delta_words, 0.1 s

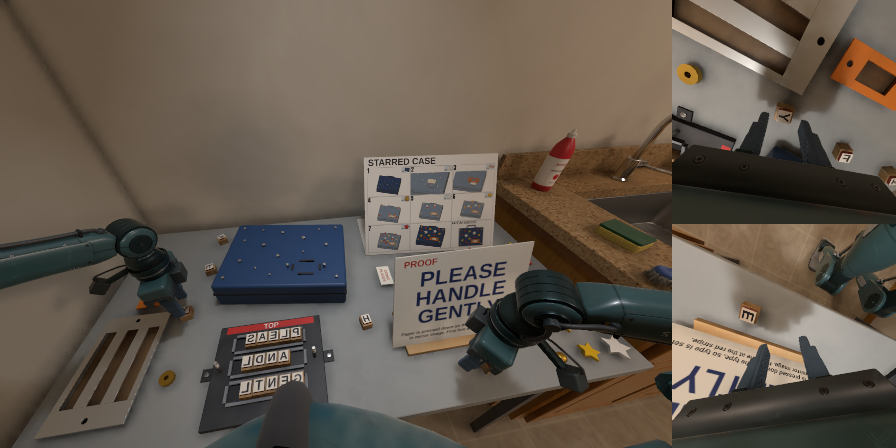R 261 479 200, -8 99 9, -70 1 -71, 42. L -370 496 320, 1 100 0, -38 0 92, 42. Base. Camera 550, 0 62 78, 100 0 0

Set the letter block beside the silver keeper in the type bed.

R right 36 down 3 away 2 tipaway 3 cw 22 tipleft 2 L right 0 B500500500
